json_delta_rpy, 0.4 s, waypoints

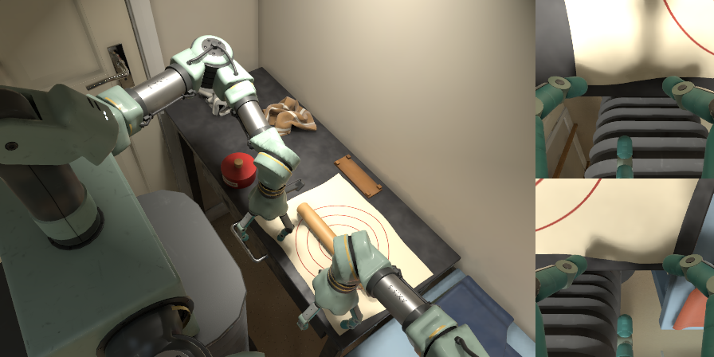R 351 -176 876, -14 0 -99, -49 -87 7, 84, tips 0 -50 146, 43 25 146, -43 25 146. L 355 72 876, -14 0 -99, 50 -86 -7, 83, tips 0 50 147, 43 -25 146, -43 -25 146. Base. Camera 82 -342 1732, 34 50 -80, 84 -55 2

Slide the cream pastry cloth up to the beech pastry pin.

{"right": {"position": {"x": 2.4, "y": -0.1, "z": -16.7}, "thumb": {"thumb_x": 0.0, "thumb_y": 0.4, "thumb_z": 0.0}, "index": {"index_x": 0.3, "index_y": 0.3, "index_z": 0.0}, "middle": {"middle_x": -0.3, "middle_y": 0.3, "middle_z": 0.0}}, "left": {"position": {"x": 3.1, "y": -0.7, "z": -15.8}, "thumb": {"thumb_x": 0.0, "thumb_y": -0.3, "thumb_z": 0.0}, "index": {"index_x": -0.1, "index_y": 0.5, "index_z": 0.0}, "middle": {"middle_x": -0.5, "middle_y": -0.6, "middle_z": 0.0}}}
